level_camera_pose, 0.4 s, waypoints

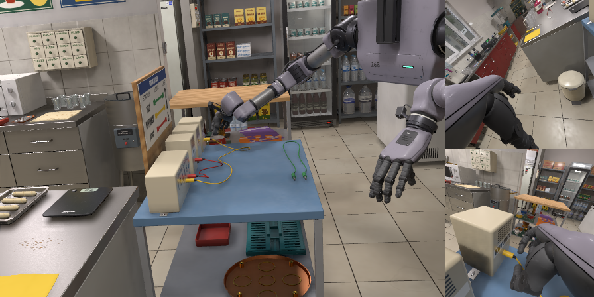R -87 508 1860, -43 90 10, 3 -10 100, 11, tips 16 28 108, 23 65 109, 5 44 74, -11 40 66, -27 38 59. L 358 410 903, 0 100 0, 87 0 49, 96, tips 15 12 123, 26 -105 124, 5 -106 125, -16 -106 122, -40 -102 103. Base. Camera 596, -3 30 95, 100 9 0
R478627715457590510503490600011t500500500i500500500m500500500r500500500l500500500 L589603476500600500587500549096t500500500i500500500m500500500r500500500l500500500 B500500500

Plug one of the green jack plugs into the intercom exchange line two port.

R494627680456590496467488593011 L589602475500600500587500549096
